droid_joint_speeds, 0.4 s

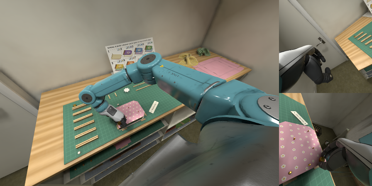R joints 87 12 -108 78 108 -98 -144, 392 -110 60, -1 1 -100, -88 -47 0, 21, tips 15 29 124, 24 65 126, 7 65 125. L joints 77 94 -30 121 95 -91 29, 362 417 408, 0 0 -100, -100 0 0, 13, tips 17 -27 107, 17 -67 108, 6 -44 74. Torso joints 335. Base. Head -37 47. Camera 122 -48 571, 54 -41 -73, -60 -80 0

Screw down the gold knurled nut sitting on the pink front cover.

[0.01, -0.04, -0.02, 0.04, -0.09, -0.05, -0.15, 0.78, 0.000, 0.000, 0.000, 0.000, 0.000, 0.000, 0.000, 0.000, 0.000, 0.00, 0.00, 0.00, 0.00, 0.00, 0.00, 0.00, 0.86, 0.000, 0.000, 0.000, 0.000, 0.000, 0.000, 0.000, 0.000, 0.000, 0.000, 0.000, 0.000, 0.000, 0.00, 0.00]
